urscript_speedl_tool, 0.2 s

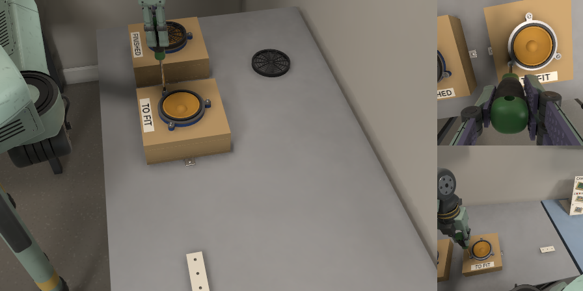R -129 616 831, 1 100 0, 3 0 -100, 31. Base. Camera 873, 0 77 64, 100 0 0

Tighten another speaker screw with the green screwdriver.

speedl(in_tool([0.004, 0.005, 0.000, -0.01, -0.04, 2.23]), a=5)
rq_move(216)
set_base([0.000, 0.000, 0.00])
